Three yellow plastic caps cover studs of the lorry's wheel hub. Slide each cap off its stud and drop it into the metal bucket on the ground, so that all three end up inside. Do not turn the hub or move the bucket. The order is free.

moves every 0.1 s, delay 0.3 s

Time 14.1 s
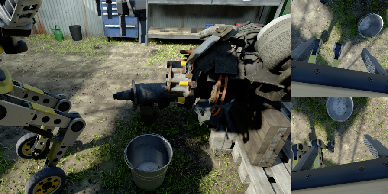C534 R487545417500600500562500421110e439496363 L446540502500600500562500422110e379497528

hold
R500502500 L500502500
R500506500e500506500 L500506500e500506500
R500511500e500512500 L500511500e500512500
R500517500e500517500 L500517500e500517500
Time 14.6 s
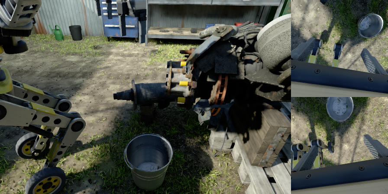C534 R487545417500600500562500421110e439496363 L446540502500600500562500422110e379497529

R500521500e500520500 L500521500e500520501
R500526500e500523499 L500526500e500523502
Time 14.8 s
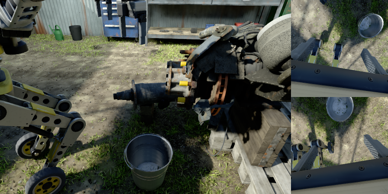C534 R487547417500600500562500421110e439498363 L446543502500600500562500422110e379499529

R500524500e500522499 L500524500e500522501
R500521500e500521500 L500521500e500520500
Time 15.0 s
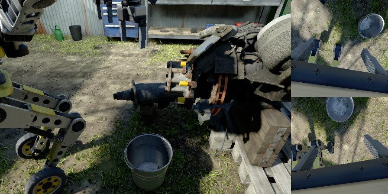C534 R487552417500600500562500421110e439502363 L446547502500600500562500422110e380503529

R500519500e500520500 L500519500e500520500
R500520500e500520500 L500520500e500520500
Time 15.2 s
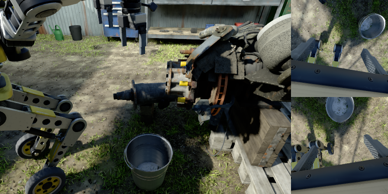C534 R487557417500600500562500421110e439507363 L446553502500600500562500422110e380508529

R500520500e500520500 L500520500e500520500
R500520500e500520500 L500520500e500520500
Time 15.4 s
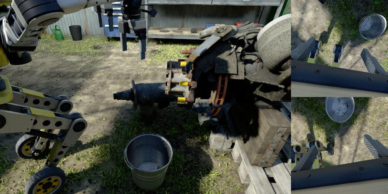C534 R487562417500600500562500421110e439512363 L446557502500600500562500422110e380513529

R500520500e500520500 L500520500e500520500
R500519500e500520500 L500519500e500520500
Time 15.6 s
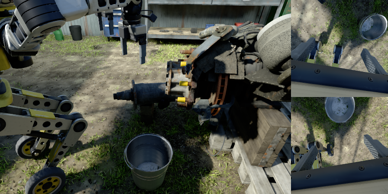C534 R487566417500600500562500421110e439516363 L446562502500600500562500422110e380517529

R500520500e500520500 L500520501e500520500
R500521500e500520500 L500520500e500520500
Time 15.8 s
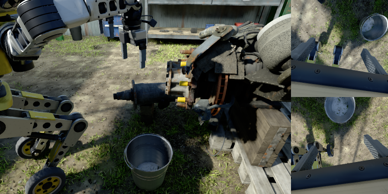C534 R487570417500600500562500421110e439520363 L446566502500600500562500422110e380521529

R500519500e500520500 L500519500e500520500
R500518500e500520500 L500519500e500519499
